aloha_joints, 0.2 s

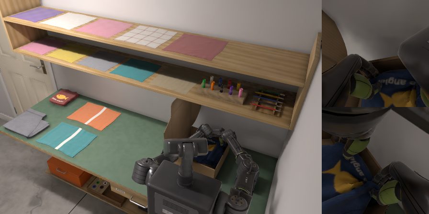R joints 77 2 -79 43 54 -48 24, 707 7 106, 12 -1 -99, 92 37 11, 2, tips 16 40 123, 21 58 125, 4 58 125, -12 53 122, -28 55 109. L joints 59 2 -36 54 -1 -75 57, 711 118 105, 14 -2 -99, -89 -45 -12, 5, tips 16 -38 123, 21 -58 125, 4 -59 125, -13 -54 122, -28 -56 109. Torso joints 441. Base. Camera -698 -260 1384, 72 38 -58, 46 -89 0
[1.035, 0.027, -0.630, 0.935, -0.014, -1.308, 0.989, 0.05, 0.016, -0.038, 0.123, 0.021, -0.058, 0.125, 0.004, -0.059, 0.125, -0.013, -0.054, 0.122, -0.028, -0.056, 0.109, 1.343, 0.043, -1.378, 0.743, 0.943, -0.831, 0.425, 0.02, 0.016, 0.040, 0.123, 0.021, 0.058, 0.125, 0.004, 0.058, 0.125, -0.012, 0.053, 0.122, -0.028, 0.055, 0.109, 0.441, 0.000, 0.000, 0.000]

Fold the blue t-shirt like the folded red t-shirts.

[1.054, 0.011, -0.631, 0.924, -0.027, -1.319, 1.001, 0.00, 0.017, -0.051, 0.118, 0.021, -0.051, 0.123, 0.005, -0.055, 0.123, -0.013, -0.054, 0.122, -0.028, -0.056, 0.109, 1.353, 0.062, -1.373, 0.763, 0.943, -0.830, 0.412, 0.00, 0.016, 0.044, 0.122, 0.021, 0.054, 0.124, 0.004, 0.057, 0.124, -0.012, 0.052, 0.122, -0.028, 0.055, 0.109, 0.441, 0.000, 0.000, 0.000]
